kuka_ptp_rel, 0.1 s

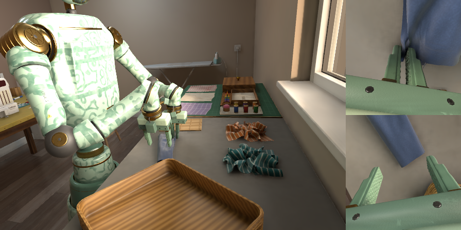R joints 29 20 -42 110 86 -127 9, 385 -81 88, 1 24 -97, 100 -3 0, 70. L joints 32 26 -53 101 79 -120 4, 381 141 13, -4 0 -100, -100 -1 4, 9. Torso joints 370. Base. Camera 670 -791 454, -28 90 -33, 96 27 -8

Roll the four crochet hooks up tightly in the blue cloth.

L: PTP_REL {A1 -0.13, A2 0.06, A3 -0.03, A4 0.11, A5 -0.09, A6 0.10, A7 0.01}
L: GRIP(6.1)
